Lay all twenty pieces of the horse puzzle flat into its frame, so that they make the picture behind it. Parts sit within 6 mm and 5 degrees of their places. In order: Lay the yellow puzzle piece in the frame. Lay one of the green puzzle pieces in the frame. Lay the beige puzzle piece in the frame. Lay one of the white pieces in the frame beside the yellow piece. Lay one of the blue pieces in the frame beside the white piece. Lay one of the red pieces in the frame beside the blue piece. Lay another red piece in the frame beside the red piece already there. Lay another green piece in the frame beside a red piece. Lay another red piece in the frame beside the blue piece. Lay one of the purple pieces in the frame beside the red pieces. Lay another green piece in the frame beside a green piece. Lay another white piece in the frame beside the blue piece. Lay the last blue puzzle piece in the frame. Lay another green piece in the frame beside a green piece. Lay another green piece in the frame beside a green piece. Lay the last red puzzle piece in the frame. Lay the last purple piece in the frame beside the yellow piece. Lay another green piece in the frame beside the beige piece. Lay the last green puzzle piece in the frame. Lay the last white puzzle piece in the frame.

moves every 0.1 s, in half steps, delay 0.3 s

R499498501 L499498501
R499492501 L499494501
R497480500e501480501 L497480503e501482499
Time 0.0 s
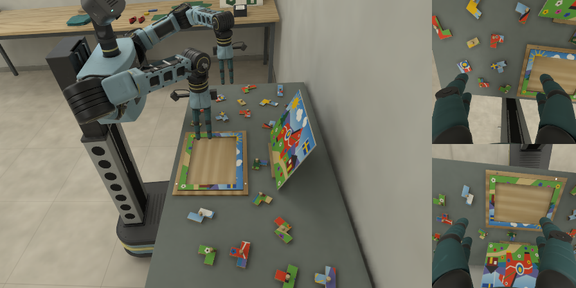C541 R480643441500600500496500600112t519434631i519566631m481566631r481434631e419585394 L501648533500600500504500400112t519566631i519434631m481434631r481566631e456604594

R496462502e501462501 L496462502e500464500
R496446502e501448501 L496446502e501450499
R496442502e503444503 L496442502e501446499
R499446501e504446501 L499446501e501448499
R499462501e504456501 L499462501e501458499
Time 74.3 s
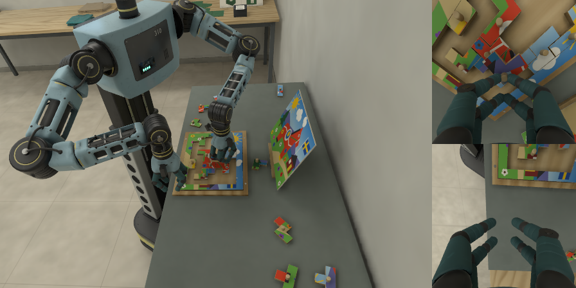C541 R453669399500600500600500500024t518480631i519520631m481519631r481481631e379615379 L492694444500600501573500569006t519512630i519489631m481495629r481506628e519618513

L500530489
L503518500499498499500
hold
hold
hold
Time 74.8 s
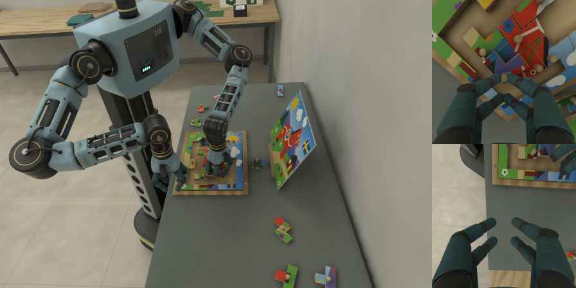C541 R453669399500600500600500500024t518480631i519520631m481519631r481481631e379615379 L490700436500600500569500572006t519512630i519489631m481495629r481506628e513621506

hold
hold
L500500506
hold
L500500506
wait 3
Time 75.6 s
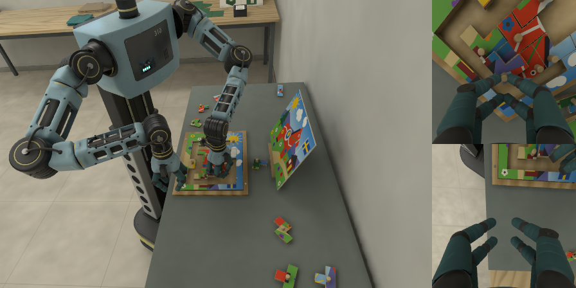C541 R453669399500600500600500500024t518480631i519520631m481519631r481481631e379615379 L490700436500600500568500573006t519512630i519489631m481495629r481506628e513621506

L503500500500502503500
L504502496500502506500
hold
L501504499
L500504503499500501500
L500506503
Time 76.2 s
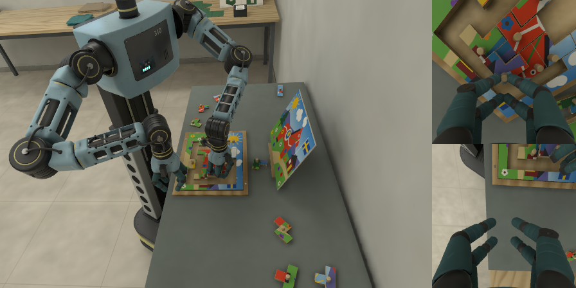C541 R453669399500600500600500500024t518480631i519520631m481519631r481481631e379615379 L491701436498600500569501572006t519512630i519489631m481495629r481506628e513621506

L500506503
L500510503
L497510503
L497510503
L499508504
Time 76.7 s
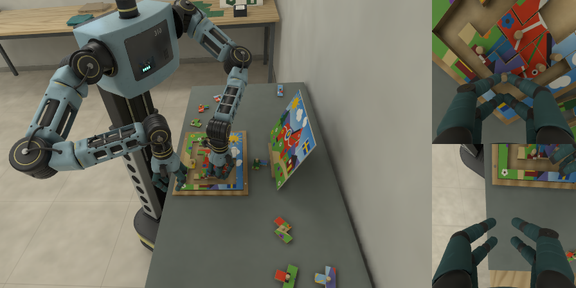C541 R453669399500600500600500500024t518480631i519520631m481519631r481481631e379615379 L491702436497600500569502572006t519512630i519489631m481495629r481506628e512622506

L500508503
L500506503
hold
hold
Lt500492497i500514494m500509496r500491496
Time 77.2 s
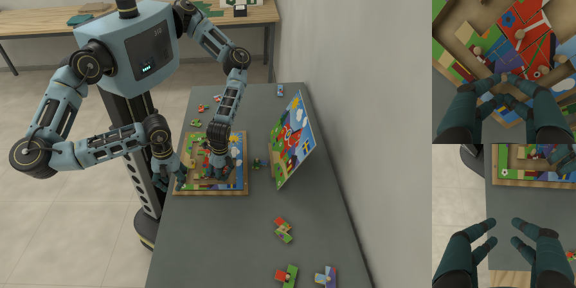C541 R453669399500600500600500500024t518480631i519520631m481519631r481481631e379615379 L491704436497600500569502572006t519512630i519489631m481495629r481506628e511623506

L499498501t500497499i500505498m500503499r500497499
Lt500501500i500499500m500499500r500501500
L500494503t500503500i500497500m500497500r500503500
L500482503t500505500i500495500m500495500r500505500
L506468506499504499500t500508500i500492500m500490501r500509501
L529460516496526496500t500505501m500490502r500509502
L560462530493552493500i500496500r500508502
L592474546487580490500m500495501
L614484557483600489500
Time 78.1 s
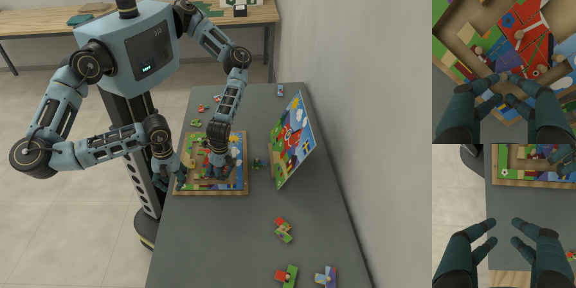C541 R453669399500600500600500500024t518480631i519520631m481519631r481481631e379615379 L491702436497600500569502572017t519518630i519484631m481489629r481511629e512622506

L619492564481604490500r500502500
L613496561481600493500
L596502556484586496500e528470574
L580506546486572497500
L559512534490552499500
